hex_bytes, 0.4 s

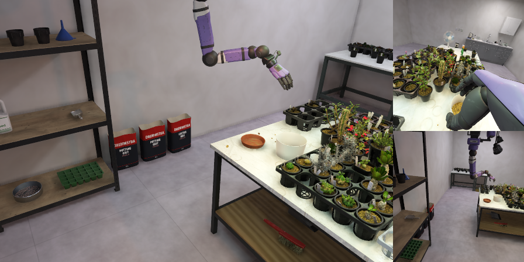R 532 574 1707, 44 89 13, 39 -6 -92, 49, tips 15 14 122, 21 79 123, 4 77 123, -12 80 120, -28 82 106. Base. Camera 941, 1 46 89, 100 -2 0

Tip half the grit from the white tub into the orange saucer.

64BCB35B67D8A83AE0ACD80E8D27CE7F37407E78017867E78007D08017FE7ED7F7800800800
